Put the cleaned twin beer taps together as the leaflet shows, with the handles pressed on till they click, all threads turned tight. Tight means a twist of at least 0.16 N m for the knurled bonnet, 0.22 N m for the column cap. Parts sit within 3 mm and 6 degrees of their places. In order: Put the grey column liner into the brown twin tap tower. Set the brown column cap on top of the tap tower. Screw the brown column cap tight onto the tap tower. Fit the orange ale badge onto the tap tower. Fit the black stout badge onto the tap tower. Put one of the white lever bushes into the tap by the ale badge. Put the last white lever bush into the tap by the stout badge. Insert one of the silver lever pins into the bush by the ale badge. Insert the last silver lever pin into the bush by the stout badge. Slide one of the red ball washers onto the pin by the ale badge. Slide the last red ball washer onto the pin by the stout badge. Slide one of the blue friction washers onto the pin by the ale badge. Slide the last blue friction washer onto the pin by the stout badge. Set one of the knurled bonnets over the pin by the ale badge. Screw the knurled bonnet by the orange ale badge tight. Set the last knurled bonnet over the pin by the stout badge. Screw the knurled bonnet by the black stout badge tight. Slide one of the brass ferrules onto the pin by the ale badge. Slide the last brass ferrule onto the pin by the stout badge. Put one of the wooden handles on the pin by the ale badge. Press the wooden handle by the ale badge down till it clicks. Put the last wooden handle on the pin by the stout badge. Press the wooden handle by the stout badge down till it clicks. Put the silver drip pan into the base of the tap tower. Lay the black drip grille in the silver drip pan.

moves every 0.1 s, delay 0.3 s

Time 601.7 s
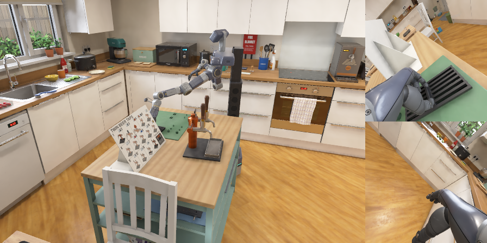C524 R531686953500600500401500515096t515488623i521606624m504606625r487607622l472604602e595692921 L438704690500600500539500592018t515476624i516432625m506456572r490460564l479461558e506654767

L501485501m500500497r500500497l500500498
L502474505500502501500
L506471517500508500500t503471491m500500497r500499497l500499498
L509474529500513500500
L511482536500516500500m500500497r500499498l500499498e500515534
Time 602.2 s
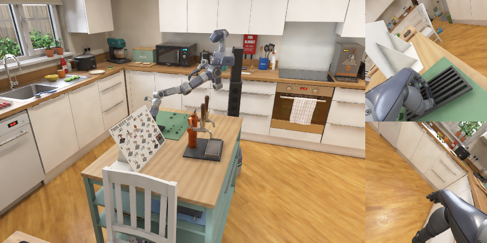C524 R531685953500600500401500515096t515488623i521606624m504606625r487607622l472604602e595692921 L438698690500600500540500592017t515476624i515432625m506456567r490460559l479460554e505653769

L512490538501518500500e503515532
L511494537501518500500e506515528
L511495536500518500500m500499499r500499499l500499499e507514524
L511495537500518499500
L511495538501518499500
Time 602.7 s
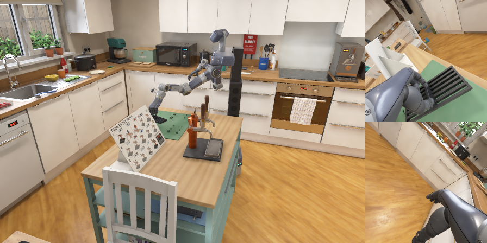C524 R531686953500600500401500515096t515488623i521606624m504606625r487607622l472604602e595692921 L443689709499600500565501576017t515476624i515431625m506456564r490459557l478459552e506662786

L511494538501518500500
L511494537501518500500
L511495537501518500500
L511495537500518499500
L511494537500518499500
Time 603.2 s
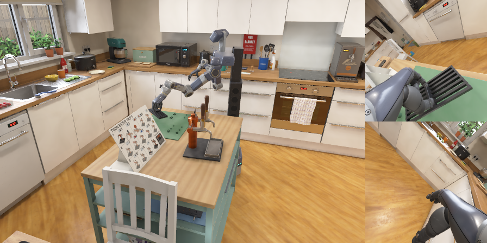C524 R531686953500600500401500515096t515488623i521606624m504606625r487607622l472604602e595692921 L448686730499600500587501549018t515476624i515431625m506455563r490458556l478458551e511669797

L511494537501518500500e507505513
L511496536501517500500
L510498532501516500500
L507504522501511499500
L504509512501506499500t504472490r499499499
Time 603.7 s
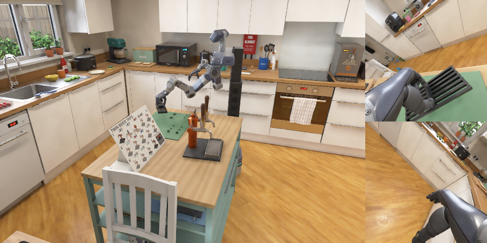C524 R531686953500600500401500515096t515488623i521606624m504606625r487607622l472604602e595692921 L454684751499600500599501517018t515476624i515431625m506455563r490458556l478458551e517674805

L502507505
hold
hold
hold
hold
